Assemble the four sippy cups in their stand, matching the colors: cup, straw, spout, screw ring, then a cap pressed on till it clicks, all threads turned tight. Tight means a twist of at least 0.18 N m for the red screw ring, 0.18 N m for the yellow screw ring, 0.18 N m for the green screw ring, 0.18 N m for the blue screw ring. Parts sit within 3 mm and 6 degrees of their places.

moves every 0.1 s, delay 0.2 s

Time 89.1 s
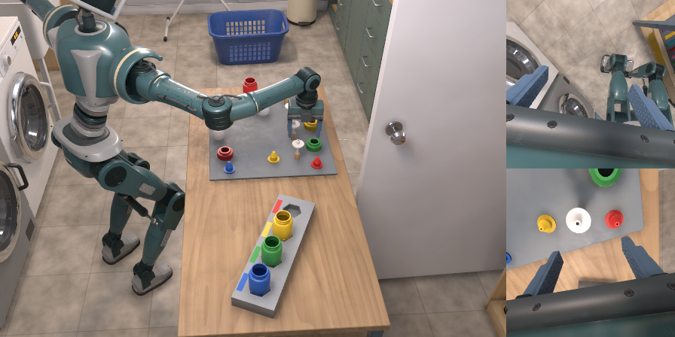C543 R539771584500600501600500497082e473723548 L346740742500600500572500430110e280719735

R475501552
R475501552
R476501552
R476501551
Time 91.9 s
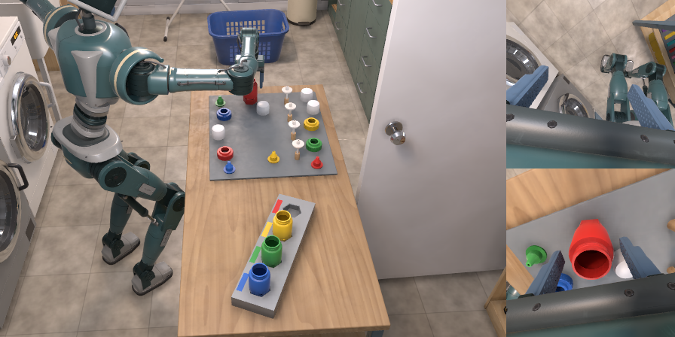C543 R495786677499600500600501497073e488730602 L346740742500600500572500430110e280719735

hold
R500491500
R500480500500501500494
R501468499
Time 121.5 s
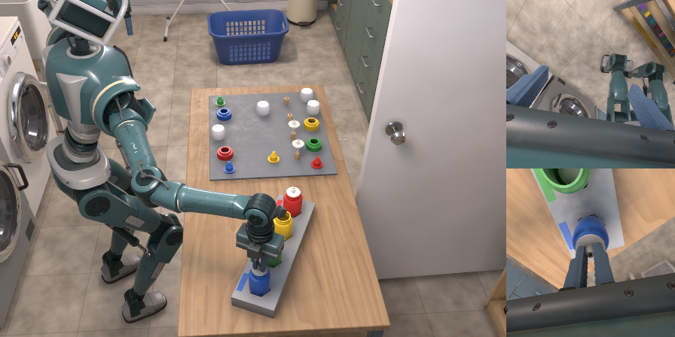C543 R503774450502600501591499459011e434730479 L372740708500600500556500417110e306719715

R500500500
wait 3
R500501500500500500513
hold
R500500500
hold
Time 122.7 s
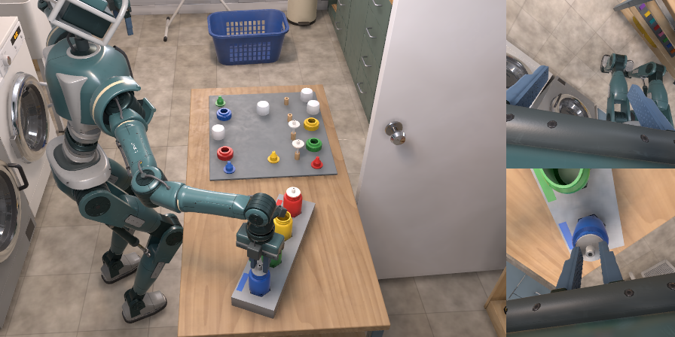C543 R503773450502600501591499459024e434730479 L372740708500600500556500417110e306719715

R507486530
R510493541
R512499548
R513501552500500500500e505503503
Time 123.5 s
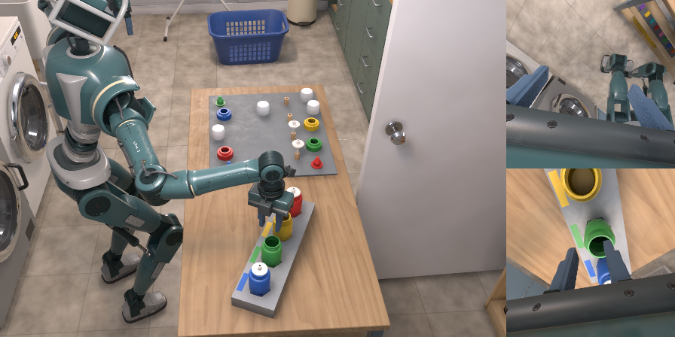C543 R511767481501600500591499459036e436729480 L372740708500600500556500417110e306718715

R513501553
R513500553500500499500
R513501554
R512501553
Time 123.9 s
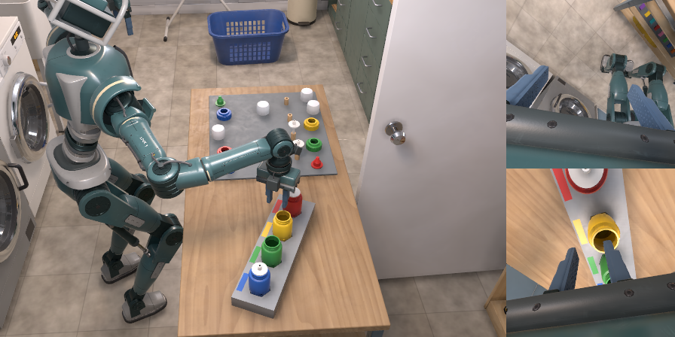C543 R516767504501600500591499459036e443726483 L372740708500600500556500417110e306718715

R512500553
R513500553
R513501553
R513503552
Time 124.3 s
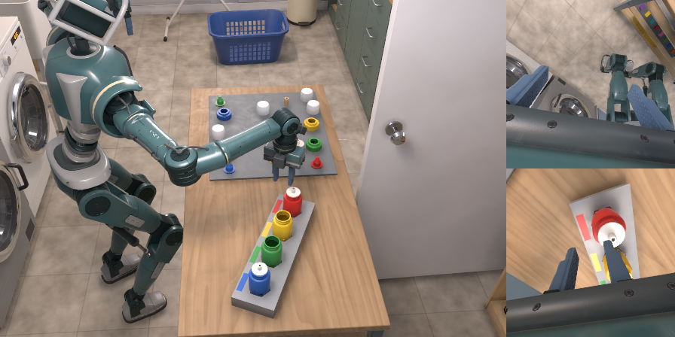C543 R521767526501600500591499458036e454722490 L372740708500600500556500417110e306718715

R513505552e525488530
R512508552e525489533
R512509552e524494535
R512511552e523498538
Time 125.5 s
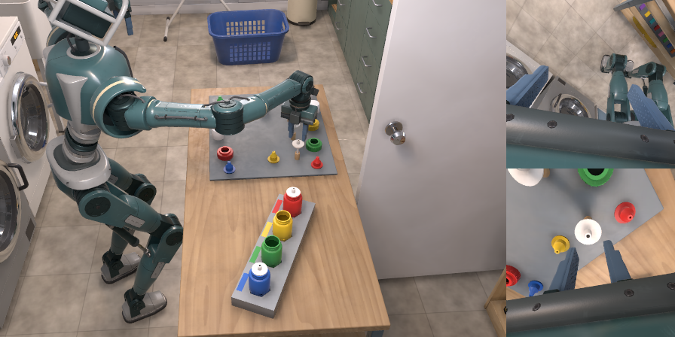C543 R536776587500600500591499458036e481717535 L372740708500600500556500417110e306719715

hold
R500500500
hold
R500500499500500501500
R500501499
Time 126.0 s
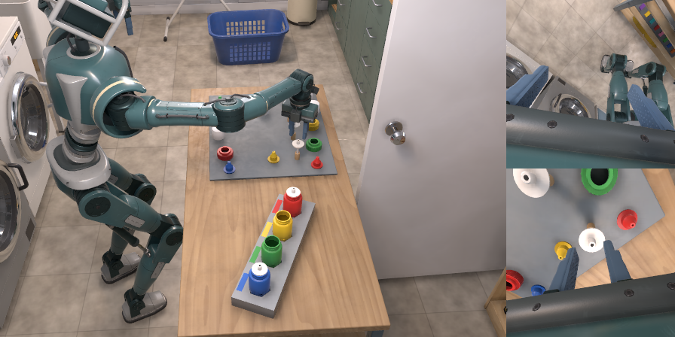C543 R536776590501600500591499458036e482717538 L372740708500600500556500417110e306719715

R501507500
R501515499500500500483
R501518498
R501516498500500500479
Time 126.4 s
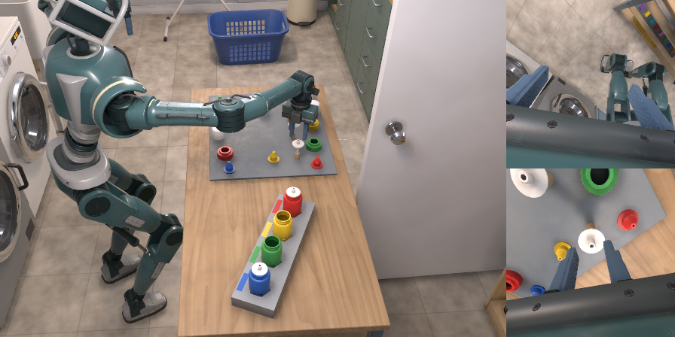C543 R537778589500600500591500458035e482718538 L372740708500600500556500417110e306719715

R501510499
R501503501
R500502500500499500497
R500502500
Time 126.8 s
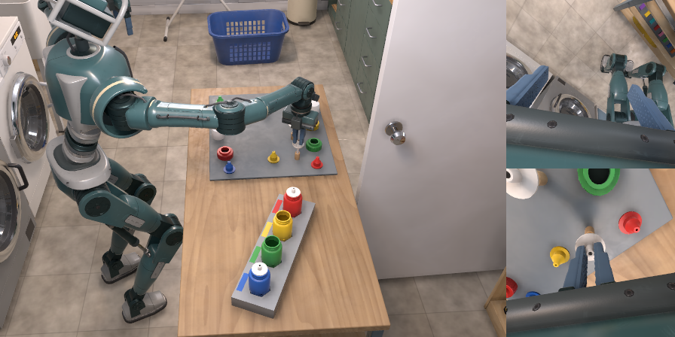C543 R537783589500600500591500458011e482720539 L372740708500600500556500417110e306719715

hold
hold
R500493500
R500483500
R500469499
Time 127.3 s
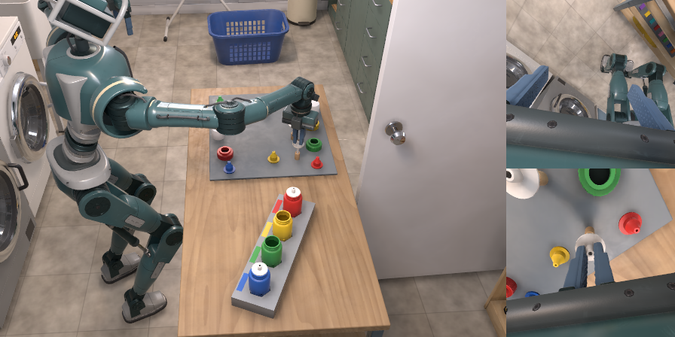C543 R537783589500600500591500459011e482720539 L372740708500600500556500417110e306719715

R500462496
R498463485
R495469473500501501500
R492475460e490487466
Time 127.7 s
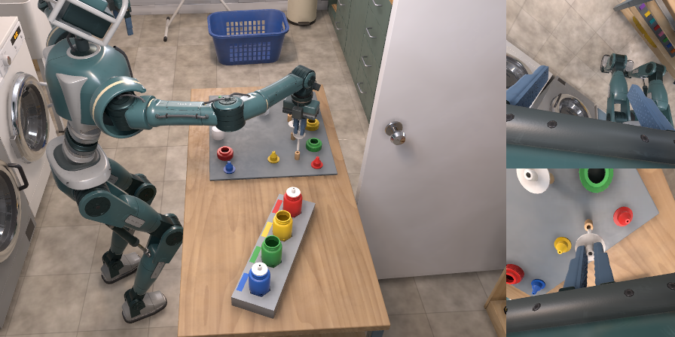C543 R537770588500600500591500459011e481716537 L372740708500600500556500417110e306719715

R490479453e486492459
R489481450e484498458
R490481450e482500461
R490482450
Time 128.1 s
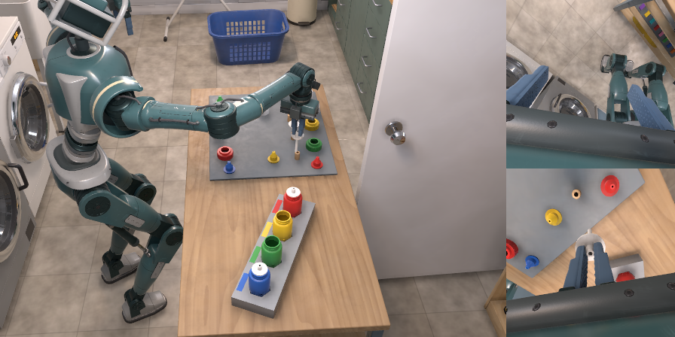C543 R533760570500600500591501458011e477711524 L372740708500600500556500417110e306719715

R490482450
R489482450
R489484449
R489488448
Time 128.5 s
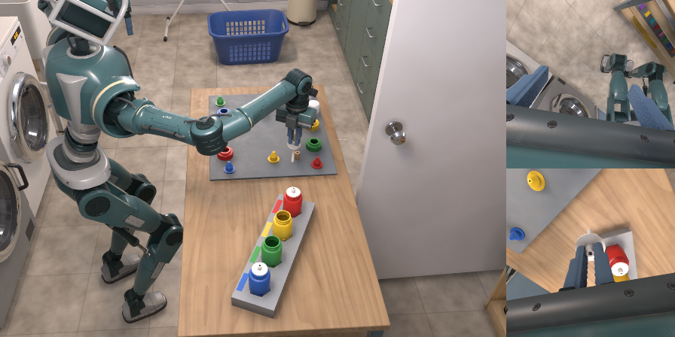C543 R529752549500600500591500459011e469712508 L372740708500600500556500417110e306719715

R489493448
R489497447
R489499447
R489501447
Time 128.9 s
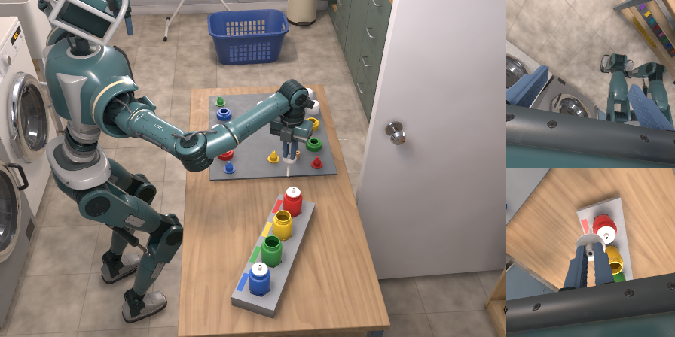C543 R524748527500600501591500459011e461716497 L372740708500600500556500417110e306719715

R489501447
R489503447
R488505447499500501500
R488506448
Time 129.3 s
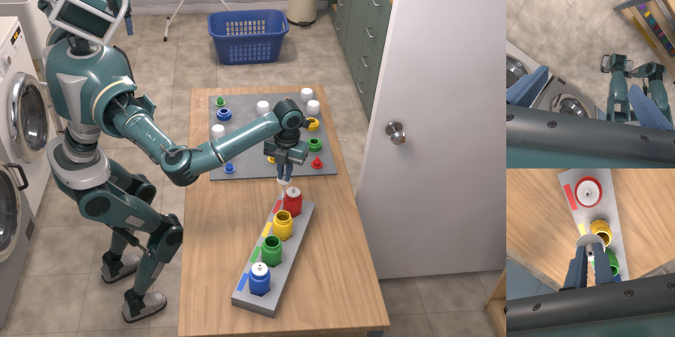C543 R519748504500600501591500459011e452721489 L372740708500600500556500417110e306719715

R489506449
R491507455
R492508464
R494508476e496506498
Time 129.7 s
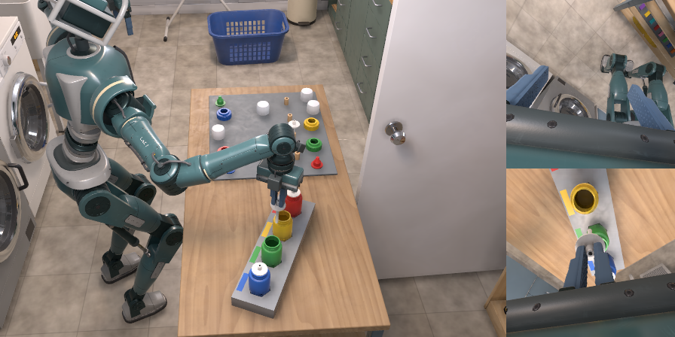C543 R515751483500600500591501459011e446725484 L372740708500600500556500417110e306719715

R497506485e498505499
R499503493e500503500
hold
R500500500
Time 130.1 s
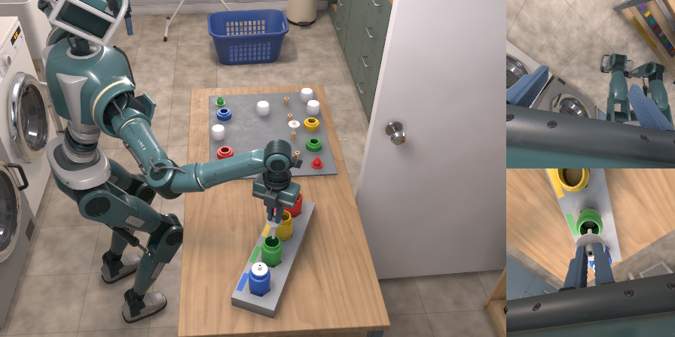C543 R512754473500600500591500459011e443727483 L372740708500600500556500417110e306719715

hold
R500501500
R498503500501501499500
R496506501501501498500
R497512500
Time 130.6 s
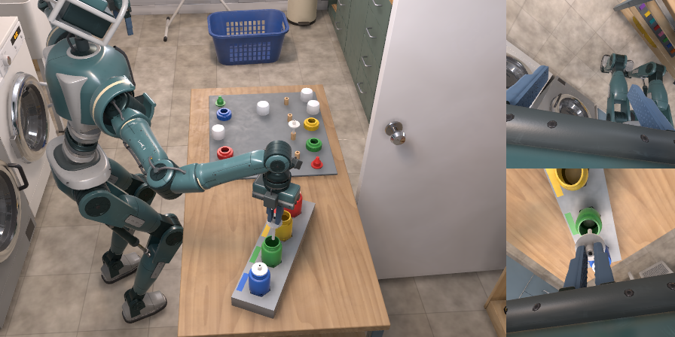C543 R512754473500600500591500459011e443727483 L372740708500600500556500417110e306719715

R499518500
R500525500
R500530500
R499530500
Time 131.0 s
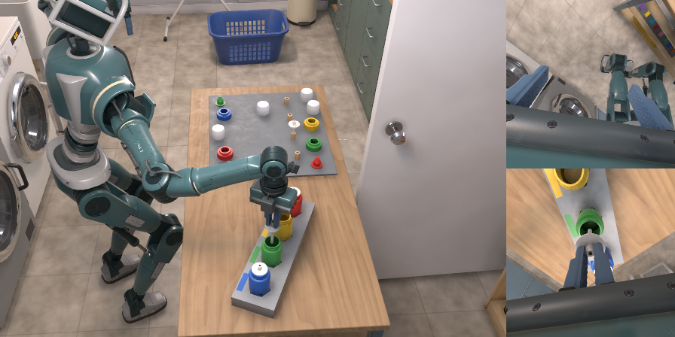C543 R511759473501600501591499458011e440729482 L372740708500600500556500417110e306719715

R500525500500499499500
R500518500
R500512500
R500506500
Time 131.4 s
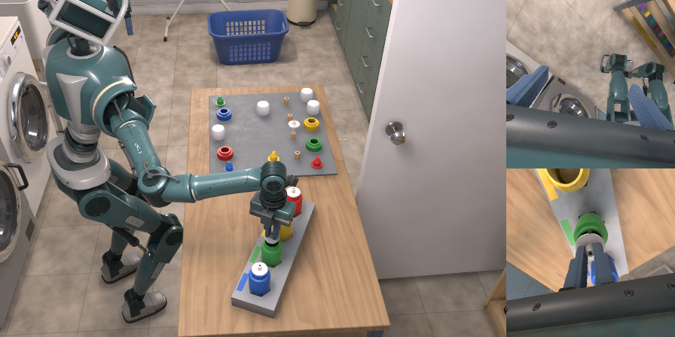C543 R511771473502600500591499458011e437731480 L372740708500600500556500417110e306719715

hold
hold
R500500500
hold
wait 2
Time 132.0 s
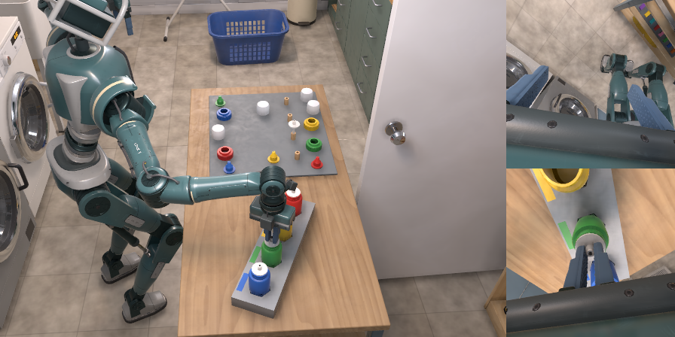C543 R511774473502600500591498459011e436732480 L372740708500600500556500417110e306719715

R500500500500500500513
hold
hold
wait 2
R501494501
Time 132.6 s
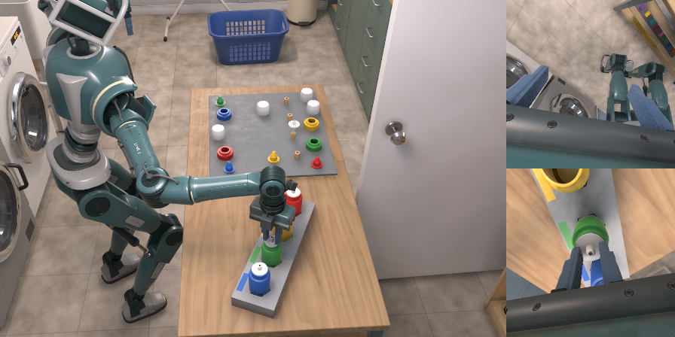C543 R511774473502600500591498459024e436732480 L372740708500600500556500417110e306719715

R501486504500500500512
R502482513
R504483525
R507489538
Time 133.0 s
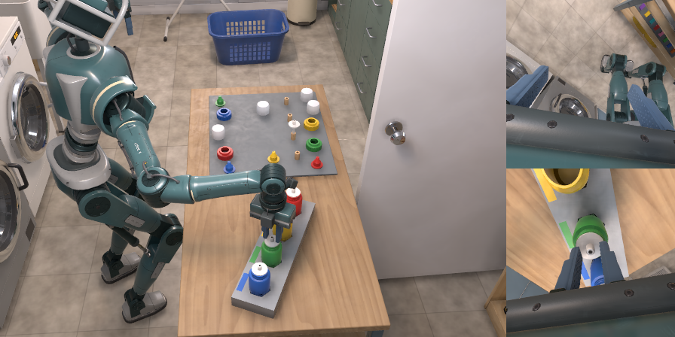C543 R512771474502600501591498459030e437731480 L372740708500600500556500417110e306719715

R509496548
R509500553
R509501554
R509501554
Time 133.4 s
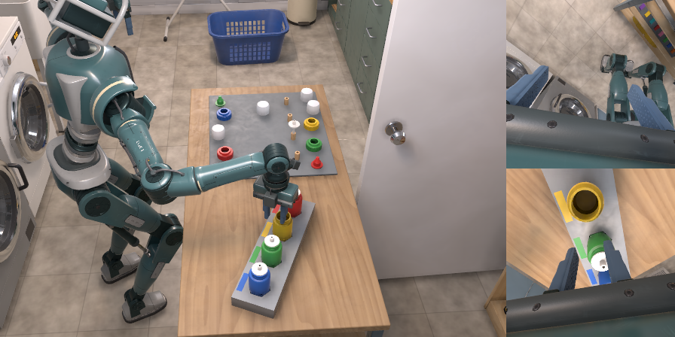C543 R514766488502600500591498459036e440729482 L372740708500600500556500417110e306719715

R510501554
R510501555
R509500555
R509500554
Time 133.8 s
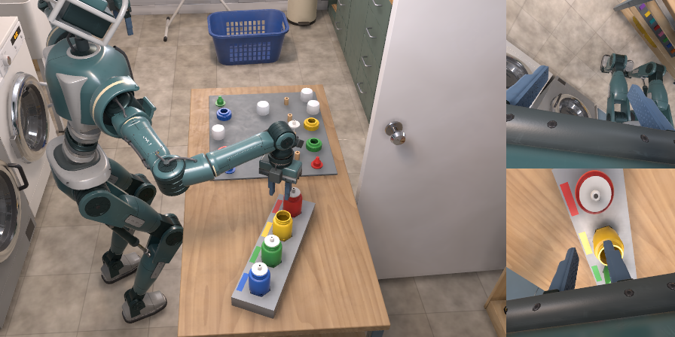C543 R518766511501600500591499458036e448725486 L372740708500600500556500417110e306719715

R509501554
R509503554e525484526
R509504554
R510504554
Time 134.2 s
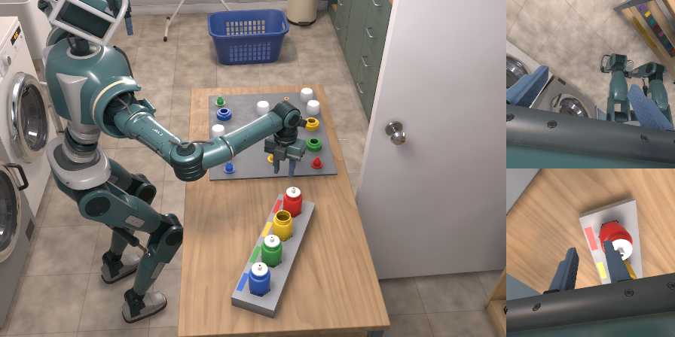C543 R522766534501600500591499458036e458720494 L372740708500600500556500417110e306719715

R509507554
R509507554
R509507553
R510506553
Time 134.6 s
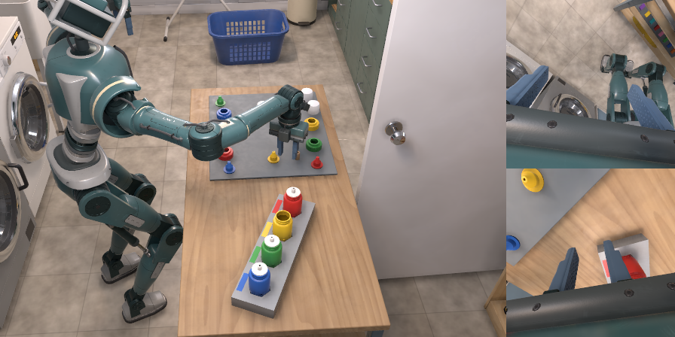C543 R526768557501600500591499458036e469714507 L372740708500600500556500417110e306718715

R509506554
R509507554501499500500e515496548
R509507553e513499551
R509506553500500500500
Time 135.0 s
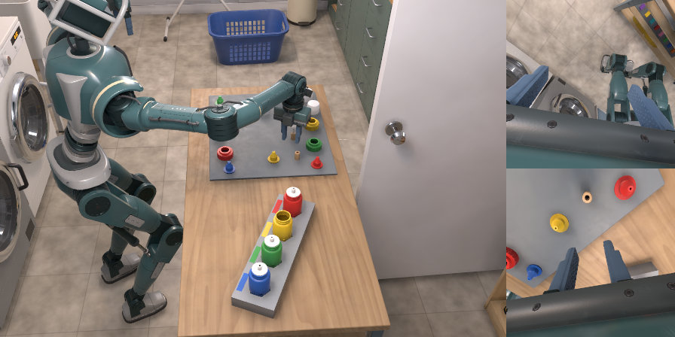C543 R530771580500600500591500458036e478713526 L372740708500600500556500417110e306718715

R508507553
R508507547
R507506539
R505505528
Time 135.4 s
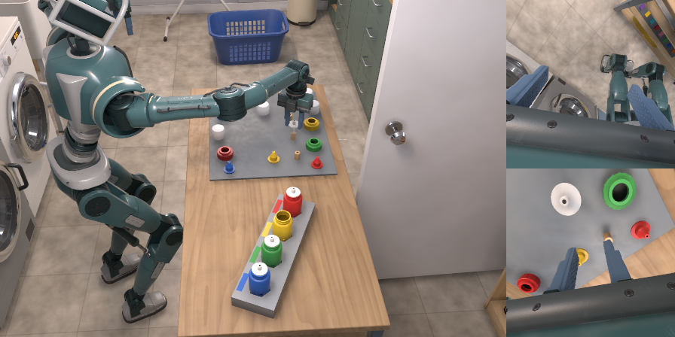C543 R534774603500600500591500458036e482714548 L372740708500600500556500417110e306719715

R503503518
R502502509500500500500
hold
hold
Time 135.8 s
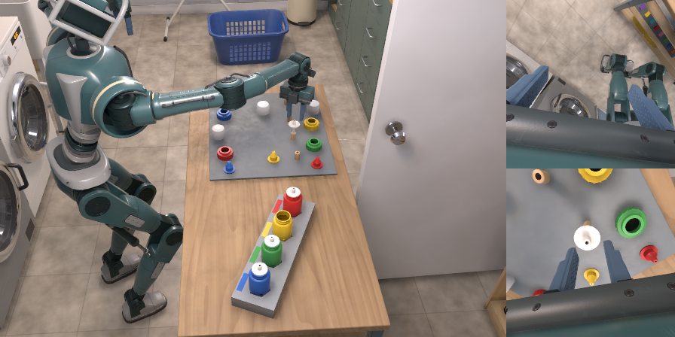C543 R536776616500600500591500459036e482717564 L372740708500600500556500417110e306719715

hold
hold
hold
R500500499
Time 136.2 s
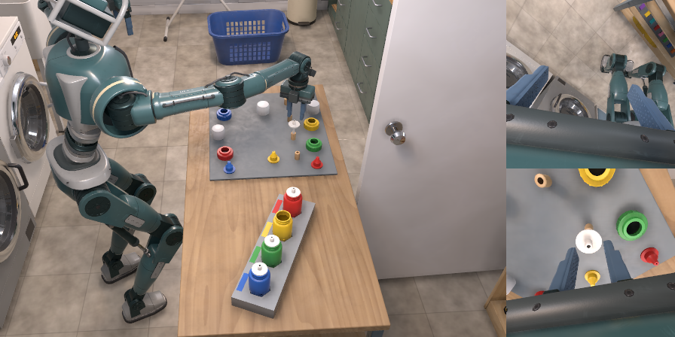C543 R536776617500600500591500459036e481717565 L372740708500600500556500417110e306719715

hold
hold
hold
R499508500
R498516500500500500483
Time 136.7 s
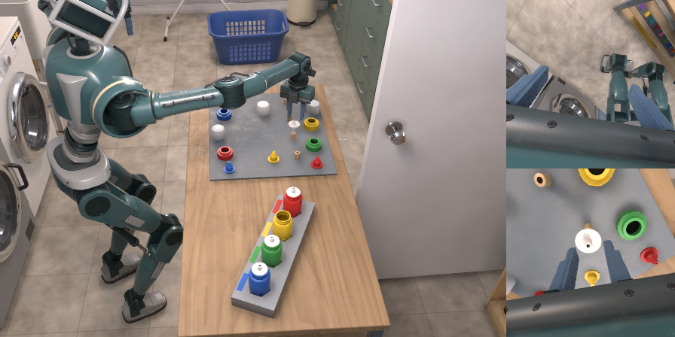C543 R536776616500600500591500459036e481717565 L372740708500600500556500417110e306719715

R498519500
R498515500500500500477
hold
hold
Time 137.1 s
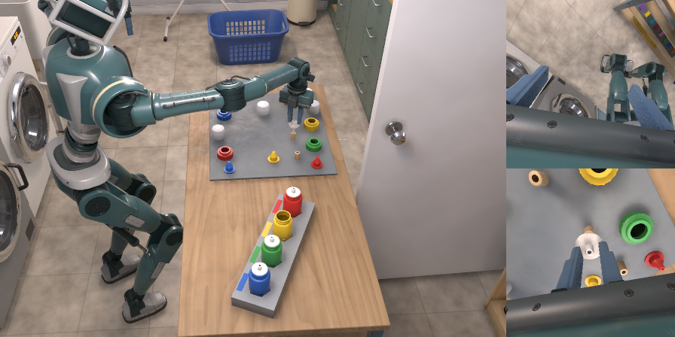C543 R535782616500600500591500458019e482719565 L372740708500600500556500417110e306719715

R500500500500500500497
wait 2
R500491500
R500480500
R500468499
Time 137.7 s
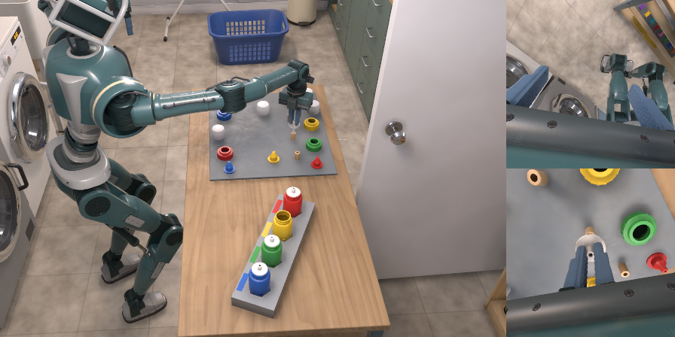C543 R535783616500600500591500458011e482720564 L372740708500600500556500417110e306719715

R500462495
R499465484
R497473471
R495481458500500500500
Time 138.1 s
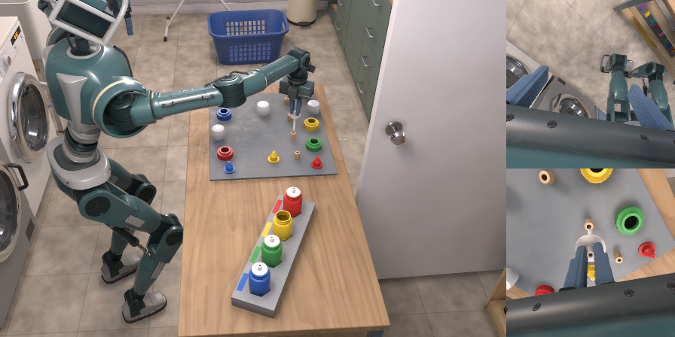C543 R535769615500600500591500459011e482714563 L372740708500600500556500417110e306719715

R494485450
R494487447
R494487446e491493451
R494487446e488494453
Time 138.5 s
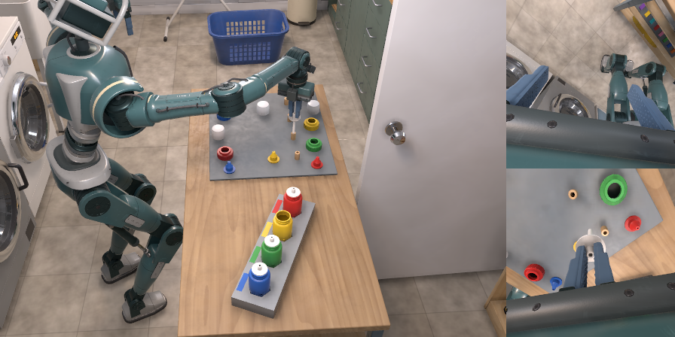C543 R533761597500600500591500459011e481709544 L372740708500600500556500417110e306719715

R493487447
R494488447
R494488447
R494487446
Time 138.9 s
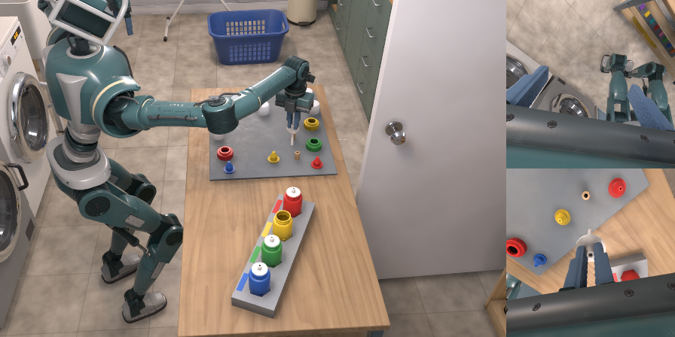C543 R530756574500600500591500459011e476707524 L372740708500600500556500417110e306719715

R493487446
R494487446
R494488447
R494491446
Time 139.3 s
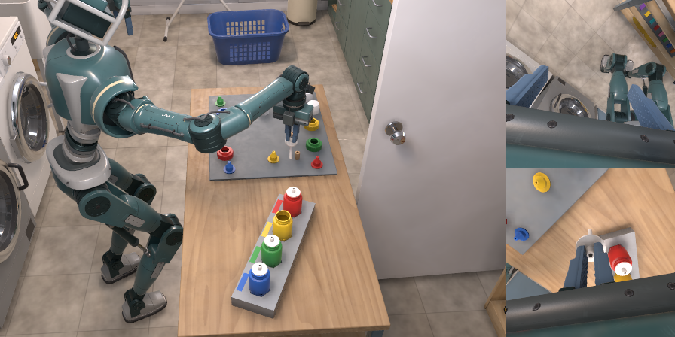C543 R527751551500600501591500459011e469710508 L372740708500600500556500417110e306719715

R493495446
R493498445499501501500
R493500445
R494501446
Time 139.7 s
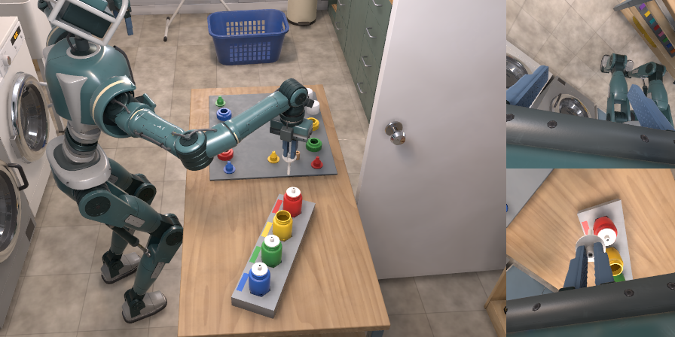C543 R524748528500600501591500459011e461714497 L372740708500600500556500417110e306719715

R494503447
R494508455
R495513465
R497514477
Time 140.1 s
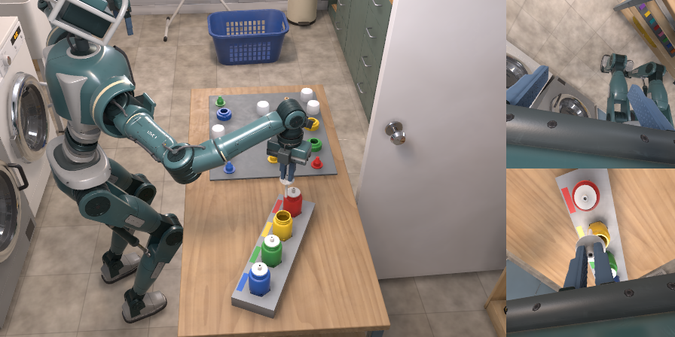C543 R522749505500600500591500458011e454720490 L372740708500600500556500417110e306719715

R499511487
R500506494
hold
hold
